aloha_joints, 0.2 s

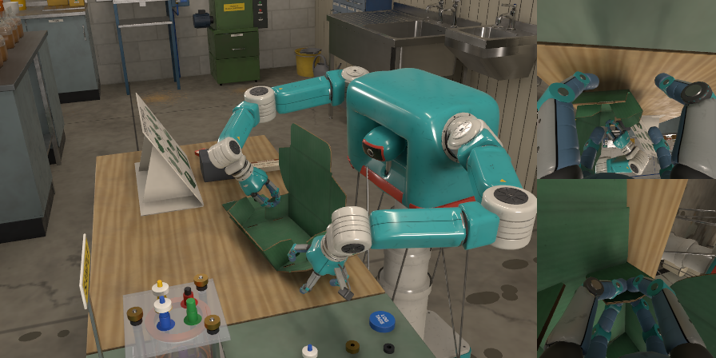R joints 85 28 -80 67 -58 98 97, 419 -79 60, -61 8 -79, -57 65 50, 1, tips 0 -7 121, 7 0 122, 0 7 122, -6 0 122. L joints 55 76 -48 87 -58 74 61, 494 338 111, 5 -62 -78, 72 56 -40, 86, tips 0 50 123, 49 0 123, 0 -50 123, -50 0 123. Torso joints 373. Base. Camera 911 1197 777, -32 -85 -43, -93 37 -3
[0.953, 1.328, -0.843, 1.517, -1.004, 1.292, 1.072, 0.68, 0.000, 0.050, 0.123, 0.049, 0.000, 0.123, 0.000, -0.050, 0.123, -0.050, 0.000, 0.123, 1.481, 0.488, -1.393, 1.165, -1.008, 1.718, 1.693, 0.01, 0.000, -0.007, 0.121, 0.007, 0.000, 0.122, 0.000, 0.007, 0.122, -0.006, 0.000, 0.122, 0.373, 0.000, 0.000, 0.000]

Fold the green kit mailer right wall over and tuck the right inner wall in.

[0.842, 1.264, -0.830, 1.395, -0.925, 1.248, 0.961, 0.69, 0.000, 0.050, 0.123, 0.049, 0.000, 0.123, 0.000, -0.050, 0.123, -0.049, 0.000, 0.123, 1.475, 0.489, -1.398, 1.177, -1.016, 1.707, 1.697, 0.00, 0.001, 0.015, 0.105, -0.032, 0.003, 0.076, 0.001, -0.033, 0.074, 0.032, 0.003, 0.077, 0.373, 0.000, 0.000, 0.000]
